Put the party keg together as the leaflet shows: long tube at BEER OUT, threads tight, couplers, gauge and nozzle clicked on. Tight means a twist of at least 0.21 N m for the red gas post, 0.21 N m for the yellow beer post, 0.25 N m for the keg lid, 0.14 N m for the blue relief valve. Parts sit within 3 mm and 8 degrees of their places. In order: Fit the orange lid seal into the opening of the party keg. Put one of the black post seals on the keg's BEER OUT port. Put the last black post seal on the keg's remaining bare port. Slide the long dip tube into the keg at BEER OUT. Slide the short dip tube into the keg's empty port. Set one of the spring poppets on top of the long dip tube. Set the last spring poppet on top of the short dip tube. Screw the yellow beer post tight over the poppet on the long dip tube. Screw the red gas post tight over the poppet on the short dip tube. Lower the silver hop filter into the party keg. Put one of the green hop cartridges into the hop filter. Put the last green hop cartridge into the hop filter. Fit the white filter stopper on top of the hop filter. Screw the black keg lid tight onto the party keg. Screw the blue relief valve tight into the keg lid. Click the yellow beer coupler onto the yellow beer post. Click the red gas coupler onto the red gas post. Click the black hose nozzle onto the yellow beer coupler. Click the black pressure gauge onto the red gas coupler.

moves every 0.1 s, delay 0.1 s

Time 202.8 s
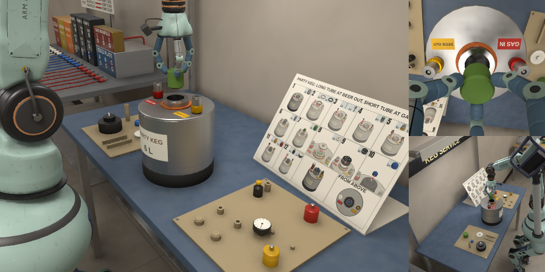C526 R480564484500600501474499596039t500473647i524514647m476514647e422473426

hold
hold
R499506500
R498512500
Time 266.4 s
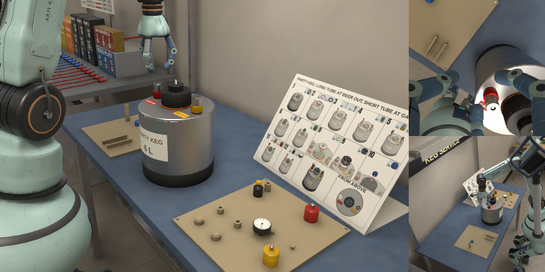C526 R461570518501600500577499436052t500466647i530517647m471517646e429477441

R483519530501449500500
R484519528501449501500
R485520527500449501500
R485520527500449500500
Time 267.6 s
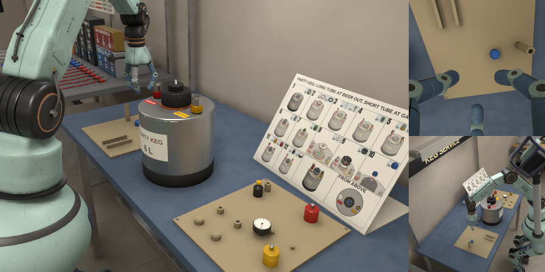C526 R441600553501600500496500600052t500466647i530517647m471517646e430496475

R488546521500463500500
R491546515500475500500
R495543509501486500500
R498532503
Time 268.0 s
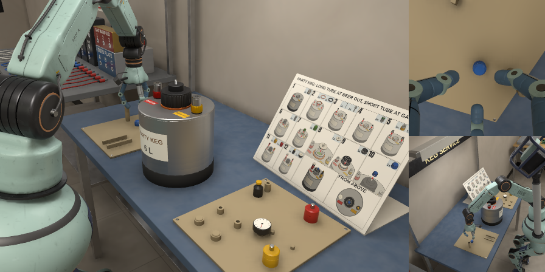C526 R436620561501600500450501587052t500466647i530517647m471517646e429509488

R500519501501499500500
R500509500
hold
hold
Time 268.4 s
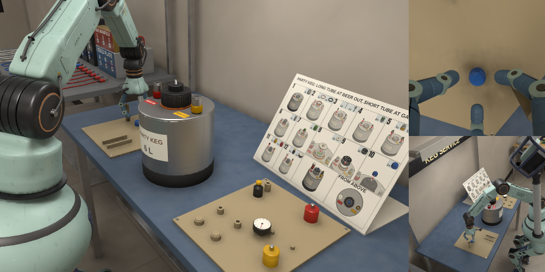C526 R436628562501600501448500585052t500466647i530517647m471517646e429514492

hold
R499503499t500506500i495497500m504497500
R499508498
R499510499t500506500i495497500
R500511499t500502499i498499499m501500500
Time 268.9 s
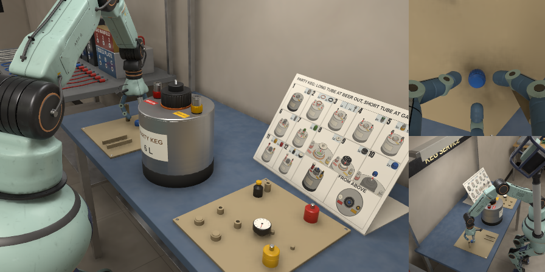C526 R435629562501600501448500585045t500471647i526515647m473516646e429514492

R500511500t500506498i493497497m506497498
R500510500t500500499i499500500m502499500
R500505500t500499501
hold
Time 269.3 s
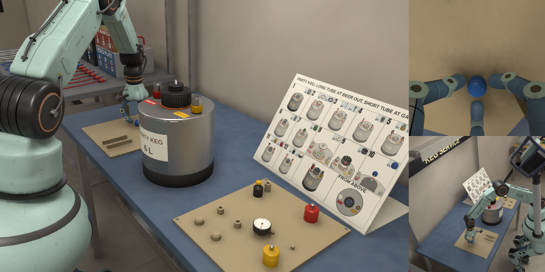C526 R435634561501600501448500585035t500475646i521512645m477513646e429517493

hold
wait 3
R500501500
hold
hold
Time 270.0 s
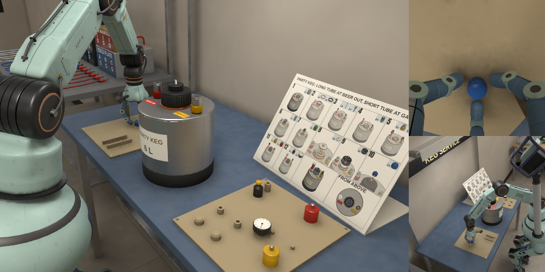C526 R435635561501600501448500585038t500473647i523514647m476514646e429517494

hold
Rt500510500i492495500m508495501
hold
Rm508495500
hold
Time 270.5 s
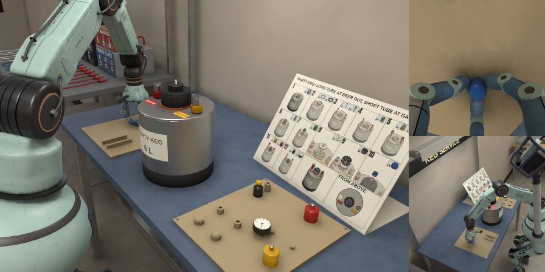C526 R435635561501600501448500585024t500481647i517510647m482510648e429517494

Rt500502499i497498499m504498498
Rt500503498i495498498m506497497
Rt500504497i494497498m507496496
Ri492497497m508495496
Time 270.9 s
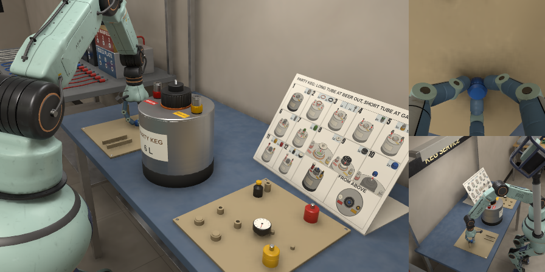C526 R435635561501600501448500585021t500482647i517509647m484509647e429517494

Rt500505498i491497497m509495496
Ri490496497m510494496
hold
hold
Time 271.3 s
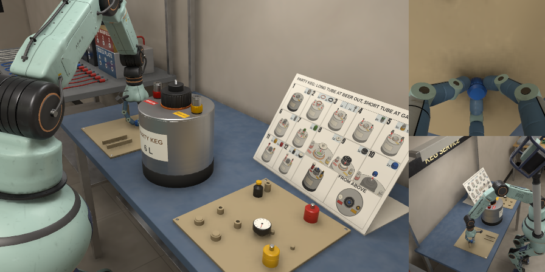C526 R435635561501600501448500585020t500482646i515509647m484509647e429517494

R500493500
R500485500
R502472496
R505461491
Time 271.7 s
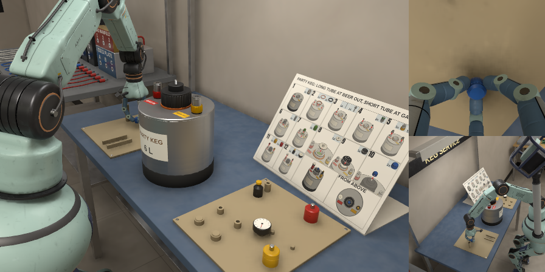C526 R435630561501600501448500585020t500482646i515509648m483508647e429515492

R509455484500497500500
R512455478499492500500
R515456474499488500500
R517459471499484500500
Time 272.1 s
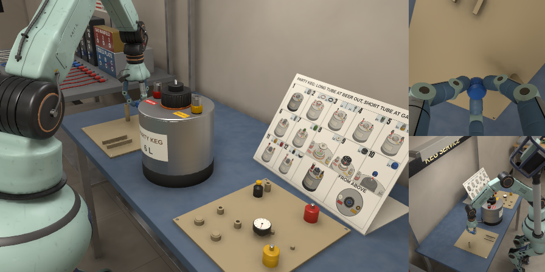C526 R440611553501600501441500581020t500482646i515509648m483508647e430503482

R518460469499480500500
R518463468499476501500
R520464465499473500500
R520465464499472500500
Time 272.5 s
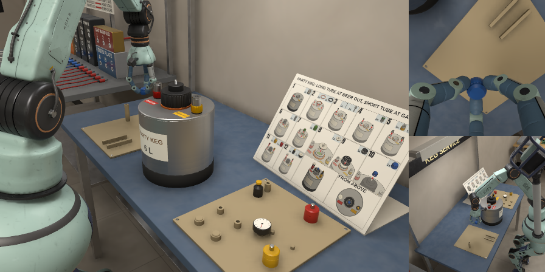C526 R448594540500600501419500558020t500482646i515509648m483508647e431490467

R520466464499471500500
R521468463499470500500
R522469462500469500500
R522469461500470500500
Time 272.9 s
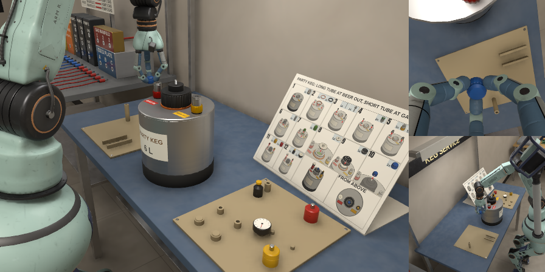C526 R457579523500600501401500517020t500482646i515509648m483508647e431481450

R522471462499473500500
R523472461499474499500
R523474460499477499500
R523475458499480500500
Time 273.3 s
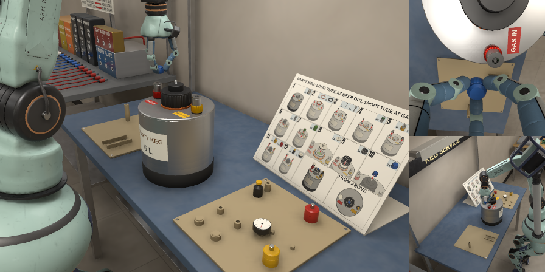C526 R467566507501600502403501477020t500482646i515509648m483508647e427476435

R524478458499485500500
R523482461499489500500
R520489467499494500500
R514498476499498499500
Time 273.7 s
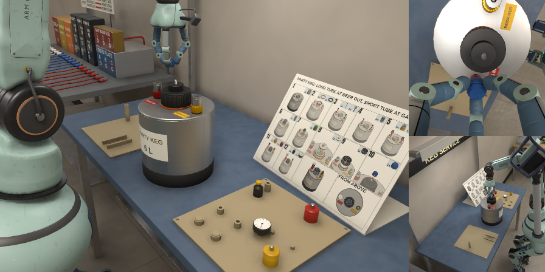C526 R477558489500600502410501457020t500482646i515509648m483508647e422473425

R508506487499499499500
R503510495
R501507499
hold
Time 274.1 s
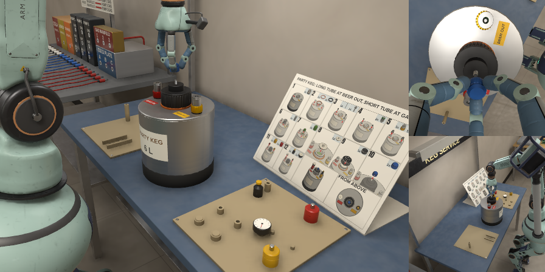C526 R480560484500600501410501456020t500482646i515509648m483508647e421473424

hold
R501507500
R502513500
R501514500
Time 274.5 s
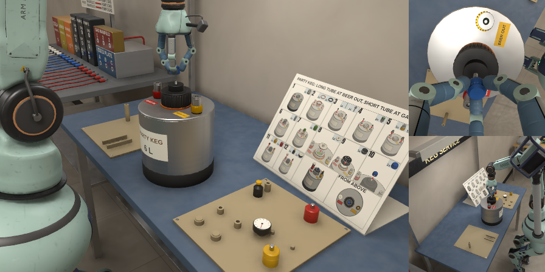C526 R480562484501600501410501456020t500482646i515509648m483508647e421473425

R500512500
R500510500
R500509500
hold
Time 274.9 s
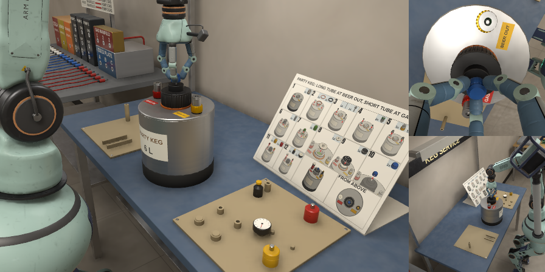C526 R480567484501600501410501456020t500482646i515508648m483508647e423473426

hold
hold
R500501500500523500500
R500501500500546500500
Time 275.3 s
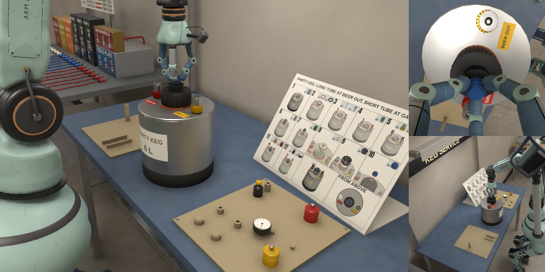C526 R480568484501600501408501460020t500482647i515508647m483508647e423473426

R500501500500554500500
R500501500500554500500
R500501500500555500500t500501500i500501499m503500499
R500501500500555501500t500502500i500501498m504501498
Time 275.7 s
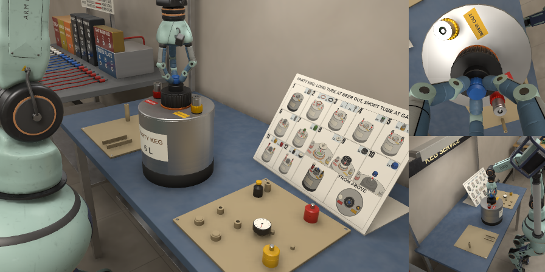C526 R480568484501600501408501538020t500482647i515508647m483508647e423473426

R500501500500555501500t500503500i501502498m505500498
R499501500500554500500t500505499i498502497m507498497
R499501500500554500500i496502498m507496497
R499500500500554500500i493501499m507493497
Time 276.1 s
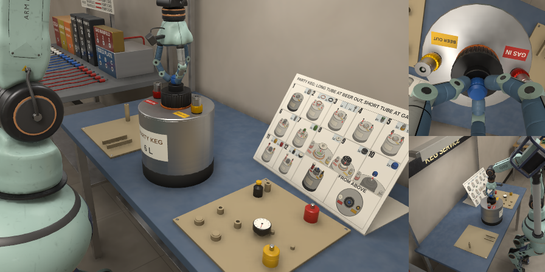C526 R480568484501600501465499594022t500483647i517510645m485512647e423473426

R499500501500554501500
R499501501500554501500
R500501500500554500500
R499501500500555500500
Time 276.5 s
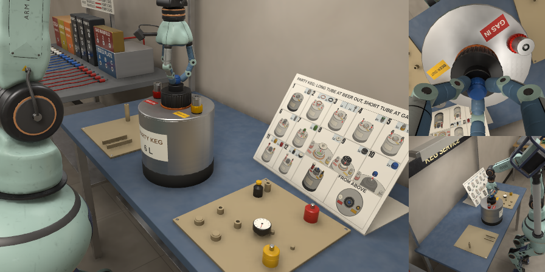C526 R480568484501600501545499589021t500483647i515512646m485511647e423473426

R499501501500554500500
R500501501500555501500
R500501501500554501500t500500498i501493500m500496499
R500501501500553500500i501490501m500494499
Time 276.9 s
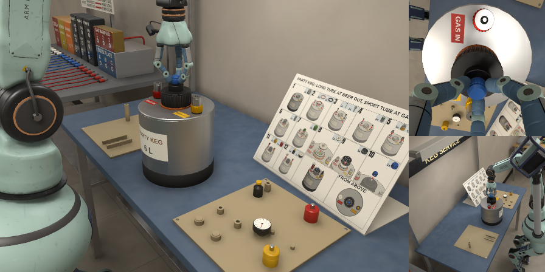C526 R480568484500600501596500527021t500483647i515512646m485511647e423473427

R500501501500554500500t500501497i501488500m500492498
R500500500500555500500t500503498i499490499m501491498
R500500500500554500500t500505498i495494497m502491497
R500500500500555500500t500507500i492503497m504491497
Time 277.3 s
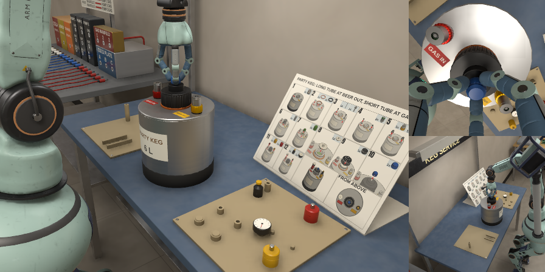C526 R480569484501600500586500448021t500481646i518501647m483508647e423473427

R500500500500554500500
R500500500500554500500
R500500500500554500500t500501499i497509499m505502499
R500500499500555500500i496512498m508504498
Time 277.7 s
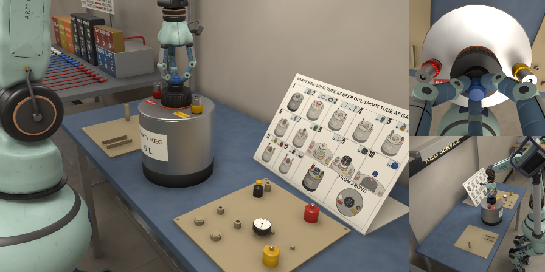C526 R481569485500600501520501402020t500483647i516505647m482507647e423473427

R500501499500554500500t500501498i496512498m511504497
R500501499500550500500i495508498m512501496
R501500499500531500500t500504498i500497501m510496496
R501500499500512500500t500505498i502492502m506490497
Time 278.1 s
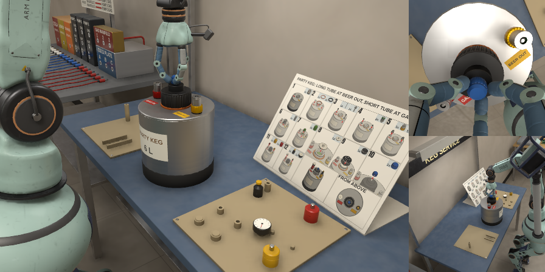C526 R480569484500600501448501415023t500481646i512518645m489514646e423473427

hold
Rt500502500i502491500m495493500
Rm497498500
R502500500t500501500i499500500m500499500
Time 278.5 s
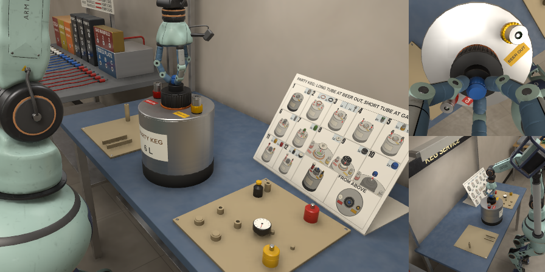C526 R480569484500600501444501417021t500481647i516510647m486512647e423473427

Rt500499499i500504500m502502499
Rt500497499i502505500m500502499
Rt500495499i504506499m498502499
Rt500495500i505503499m493502499
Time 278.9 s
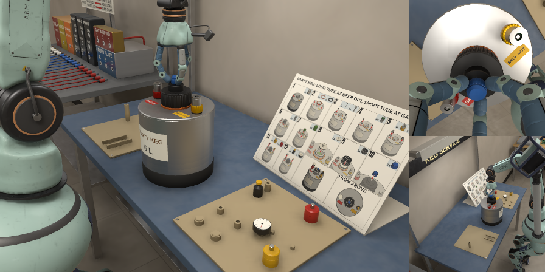C526 R480569484500600501444501417026t500479646i517513647m485514647e423473427

Ri504501500m493500500
Ri503499500m495499500
R500500500500496500500i502498500
R500500500500476500500m499499500
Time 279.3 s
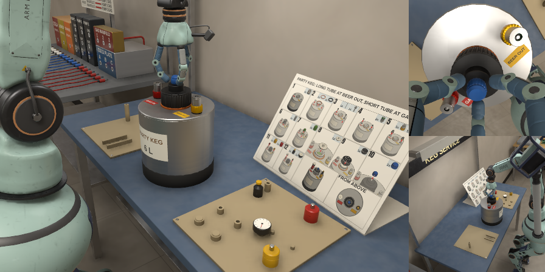C526 R481569484500600501445501417035t500475646i521514647m479514646e423473427

R499500500500454500500
R499500500500444500500
R499500500500442500500m500499500
R500500500500442500500
